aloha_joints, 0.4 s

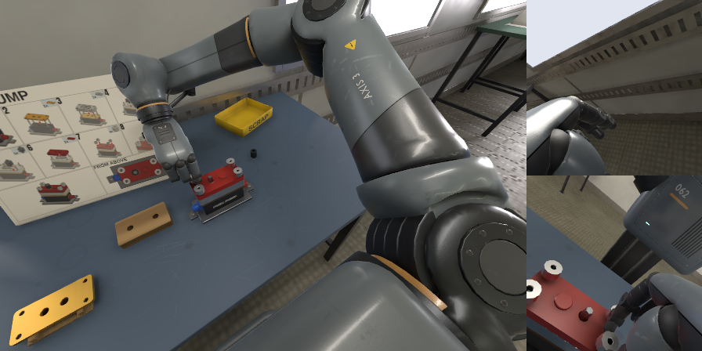R joints 112 44 -115 78 -30 97 39, 468 -56 939, 0 1 -100, -100 2 0, 5, tips 15 31 123, 25 61 124, 6 44 68, -13 40 60. L joints -35 59 64 135 60 -101 45, 313 566 1011, 0 1 -100, -70 -71 -1, 96, tips 17 13 122, 29 -106 123, 6 -107 125, -18 -107 121. Torso joints 532. Base. Camera 118 -41 1285, 57 -35 -74, -52 -85 0
[-0.617, 1.036, 1.123, 2.349, 1.055, -1.761, 0.778, 1.00, 0.017, 0.013, 0.122, 0.029, -0.106, 0.123, 0.006, -0.107, 0.125, -0.018, -0.107, 0.121, 1.955, 0.761, -2.012, 1.359, -0.519, 1.685, 0.685, 0.05, 0.015, 0.031, 0.123, 0.025, 0.061, 0.124, 0.006, 0.044, 0.068, -0.013, 0.040, 0.060, 0.532, 0.000, 0.000, 0.000]

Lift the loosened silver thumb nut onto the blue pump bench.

[-0.616, 1.038, 1.127, 2.348, 1.059, -1.765, 0.778, 1.00, 0.017, 0.013, 0.122, 0.029, -0.106, 0.123, 0.006, -0.107, 0.125, -0.018, -0.107, 0.121, 2.061, 0.634, -1.964, 1.413, -0.921, 1.849, -0.034, 0.00, 0.020, 0.053, 0.115, 0.023, 0.040, 0.115, 0.006, 0.045, 0.064, -0.013, 0.041, 0.057, 0.531, 0.000, 0.000, 0.000]
